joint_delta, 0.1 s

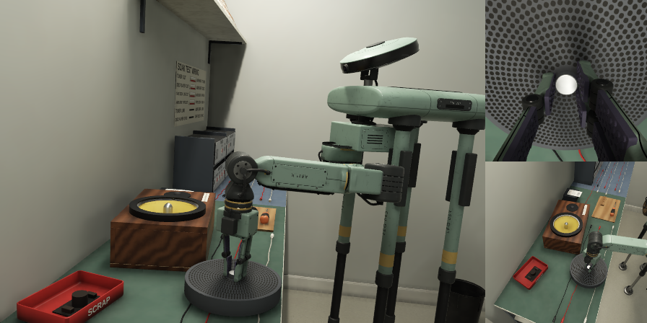R joints -85 98 86 91 82 93 126, 654 345 61, 0 0 -100, -74 68 0, 22. Torso joints 609. Base. Camera 876 1234 462, -24 -96 -15, -97 24 7

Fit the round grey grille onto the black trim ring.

R504532470481469532507491 B500500500
